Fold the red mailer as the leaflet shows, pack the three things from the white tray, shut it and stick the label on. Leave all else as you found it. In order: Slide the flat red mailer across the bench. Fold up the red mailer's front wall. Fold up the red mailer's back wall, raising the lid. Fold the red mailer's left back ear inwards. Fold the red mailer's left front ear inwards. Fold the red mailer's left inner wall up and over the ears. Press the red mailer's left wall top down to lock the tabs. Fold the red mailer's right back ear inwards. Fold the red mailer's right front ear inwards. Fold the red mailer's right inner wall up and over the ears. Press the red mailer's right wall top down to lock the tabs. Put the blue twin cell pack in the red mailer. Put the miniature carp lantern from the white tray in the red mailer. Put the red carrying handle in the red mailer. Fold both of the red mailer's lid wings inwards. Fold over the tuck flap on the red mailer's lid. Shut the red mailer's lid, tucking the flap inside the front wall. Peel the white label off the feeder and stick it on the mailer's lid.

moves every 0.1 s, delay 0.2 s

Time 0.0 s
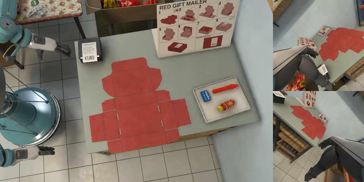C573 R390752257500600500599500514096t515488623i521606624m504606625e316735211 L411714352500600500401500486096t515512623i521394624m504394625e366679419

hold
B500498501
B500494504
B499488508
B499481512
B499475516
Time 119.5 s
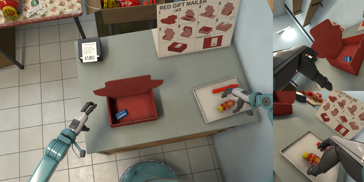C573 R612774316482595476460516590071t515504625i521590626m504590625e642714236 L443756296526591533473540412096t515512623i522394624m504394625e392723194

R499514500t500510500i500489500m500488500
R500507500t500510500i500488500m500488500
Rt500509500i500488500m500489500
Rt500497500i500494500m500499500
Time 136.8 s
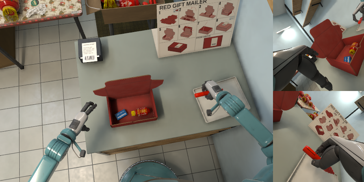C573 R579765327498600509476491597018t515527624i520560625m504561625e634724244 L443756296526591533473540412096t515512623i522394624m504394625e392723194

R452491483504501501500
R452492483503501501500
R451493484503501501500
R451495486504501501500
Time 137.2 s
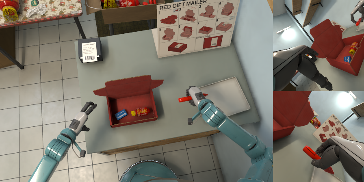C573 R558762320497599516478484596018t515527624i520560625m504561625e623735247 L443756296526591533473540412096t515512623i522394624m504394626e392723194

R450496489504501501500e458518511
R449499492504501501500t500517495i500490497m500494498e456515511
R449501494504501501500e454513509
R449502495504501501500e453511507
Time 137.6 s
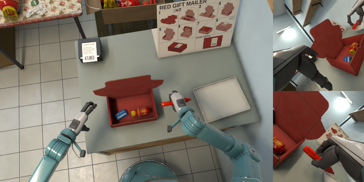C573 R536759314496598521480478596018t515527624i520560625m504561625e605744251 L443756296526591533473540412096t515512623i522394624m504394625e392723194

R448503496504501501500e453507505
R448503497504501501500e454504503
R449503497504501501500e455501502
R450505497504501501500e457499501
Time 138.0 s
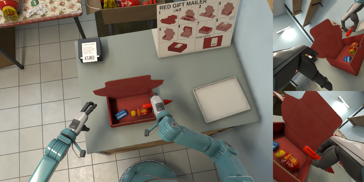C573 R514760312495596527483473595018t514528624i521561626m504561626e585749255 L443756296526591533473540412096t515512623i522394624m504394625e392723194

R453507500504501501500
R464514506
R476521511
R487528514
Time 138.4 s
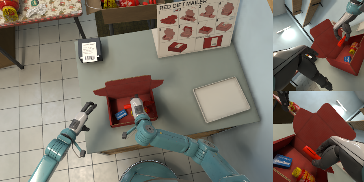C573 R492762312495594533485467593018t514528624i521561626m504561626e566748255 L443756296526591533473540412096t515512623i522394624m504394626e392723194

R492531513
R497533508
R500532503e502502496
R501523500e503502498
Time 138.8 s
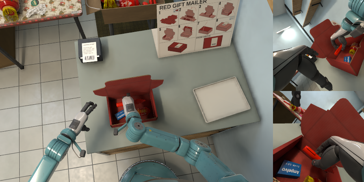C573 R484773317495594533485466593018t514528624i521561626m504561626e559748255 L443756296526591533473540412096t515512623i522394624m504394625e392723194

R501513500
R500506500
hold
hold
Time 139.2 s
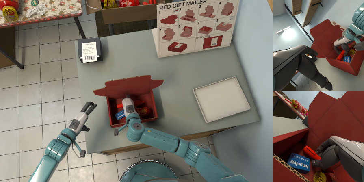C573 R484783318495594533485466593018t514528624i521561626m504561626e560748254 L443756296526591533473540412096t515512623i522394624m504394625e392723194

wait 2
R500500500501500500500t501511498i500493498m500496499
Rt500503500i500498500m500499500
Rt500499500i500501500m500501500
Rt500499500i500501500m500501500
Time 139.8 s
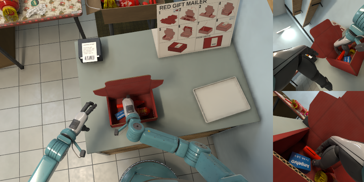C573 R484783318494594534485466593019t514528624i521561626m504562626e560748254 L443756296526591533473540412096t515512623i522394624m504394625e392723194

Rt500499499i500502499m500502499
Rt500498500i500503500m500503500
Rt500494500i500508500m500508500
Rt501496500m500506500
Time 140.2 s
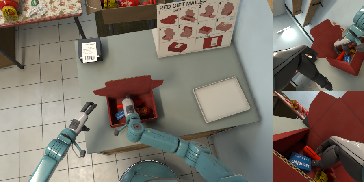C573 R484783318494594534485465593023t514525625i521562626m503563626e560749253 L443756296526591533473540412096t515512623i522394624m504394625e392723194

Rt501499500
hold
R500500500t501501500
hold
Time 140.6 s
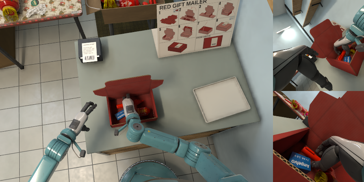C573 R484783318494594534485465593033t515522624i521570626m503570626e560748253 L443756296526591533473540412096t515512623i522394624m504394625e392723194

R500496499
R501487497t500501500
R502479495
R503473493
R505469492
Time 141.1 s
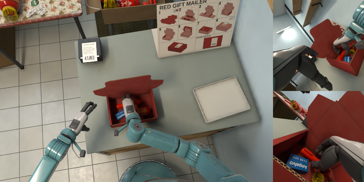C573 R484779317494594534485465593032t515523624i521570626m503570626e560749254 L443756296526591533473540412096t515512623i522394624m504394625e392723194

R507466490e503497505
R506469490
R503482494
R501495499
